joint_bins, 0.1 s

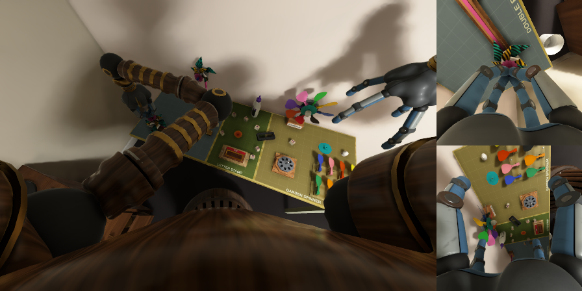R joints 106 95 -73 132 105 -99 -67, 377 -529 359, 0 1 -100, -8 100 1, 195, tips 0 -110 179, 110 0 179, 0 110 179, -110 0 179. L joints -42 72 91 112 -72 -97 -85, 613 349 124, 0 -3 -100, -96 27 -1, 5, tips 0 11 178, 12 0 179, 0 -13 178, -12 0 178. Torso joints 272. Camera 96 -6 763, 43 -2 -90, -5 -100 0

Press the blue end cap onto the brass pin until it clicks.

128 128 128 128 128 128 128 255 128 128 128 128 128 128 128 128 128 128 128 128 128 128 129 128 129 128 128 0 128 128 128 128 128 128 128 128 128 128 128 128 128
